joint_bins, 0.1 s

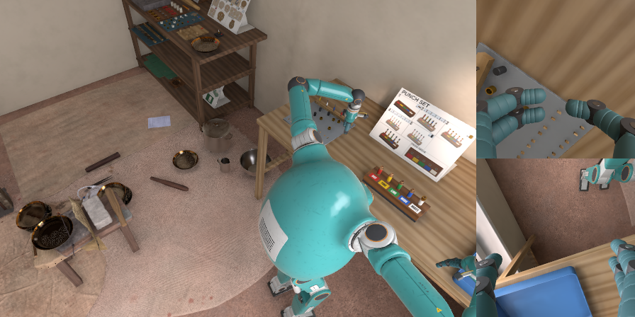R joints 121 120 -97 132 -71 93 124, 277 -403 239, 0 0 -100, 0 100 0, 126, tips 0 -75 146, 12 74 147, -12 74 147. L joints 60 95 -57 102 -90 76 -103, 430 474 101, 7 8 -99, -62 -78 -10, 21, tips 0 19 129, 12 -18 131, -12 -19 131. Torso joints 470. Base. Camera -531 -545 1306, 22 63 -75, 95 -32 0

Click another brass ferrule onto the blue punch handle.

128 128 128 128 128 128 128 255 128 128 128 128 128 128 128 128 128 123 133 128 118 133 123 113 42 128 128 128 128 128 128 128 128 128 128 128 128 128
